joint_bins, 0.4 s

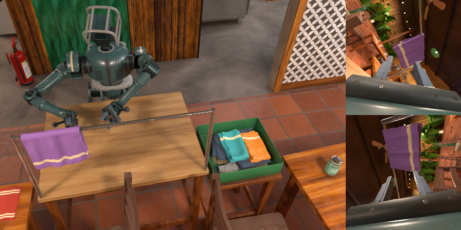R joints 64 54 -77 110 -53 -55 16, 602 -212 1017, 89 10 45, 46 -9 -88, 50. L joints 117 6 -136 104 -11 -83 17, 591 -20 1020, 91 -28 32, -41 -45 79, 51. Torso joints 254. Base. Camera 1839 126 2242, -71 12 -69, 15 99 1

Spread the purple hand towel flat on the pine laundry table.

128 128 128 128 128 128 128 116 128 128 128 128 128 128 128 119 128 136 116 127
